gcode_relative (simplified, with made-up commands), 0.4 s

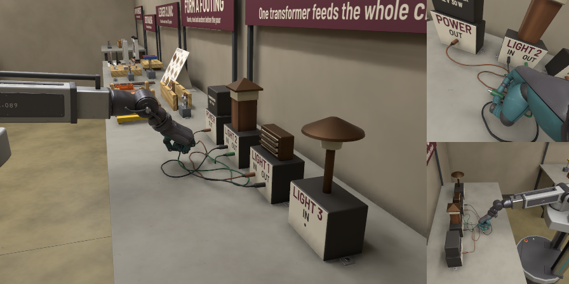R 603 356 886, -16 34 -93, 97 25 -8, 0, tips 18 37 104, 19 57 103, 7 33 70, -8 28 65, -17 31 57. Base. Camera 827 -756 1309, -10 94 -33, 100 9 -2

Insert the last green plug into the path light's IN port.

G91 G1 X44.0 Y-84.6 Z4.6 A-0.3 B-0.8 C-14.6 S0.2
M100 (thumb) -0.4 3.0 -2.1
M100 (index) 0.0 -2.3 -2.2
